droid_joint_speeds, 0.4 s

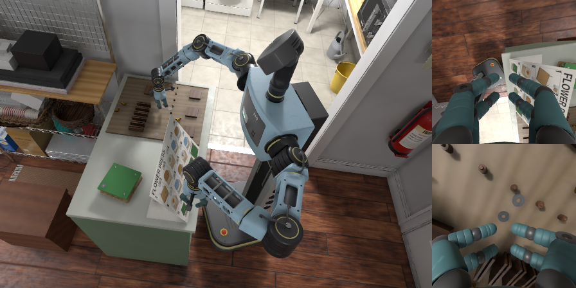R joints 62 67 -105 64 -81 49 77, 414 -526 855, 0 0 -100, -14 99 0, 18, tips 19 -17 109, 19 17 110, -19 17 109, -19 -17 109. L joints 115 62 -111 125 -80 85 31, 386 214 1152, -1 0 -100, 87 -50 -1, 15, tips 18 15 131, 19 -16 131, -19 -15 131, -19 16 131. Torso joints 852. Base. Camera 510 612 2142, -22 -52 -83, -96 26 9

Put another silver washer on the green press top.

[-0.18, -0.20, 0.04, -0.30, 0.15, -0.10, -0.16, 0.84, 0.000, 0.000, 0.000, 0.000, 0.000, 0.000, 0.000, 0.000, 0.000, 0.000, 0.000, 0.000, 0.00, 0.00, 0.00, 0.01, 0.00, 0.00, 0.00, 0.87, 0.000, 0.000, 0.000, 0.000, 0.000, 0.000, 0.000, 0.000, 0.000, 0.000, 0.000, 0.000, 0.000, 0.000, 0.000, 0.000]
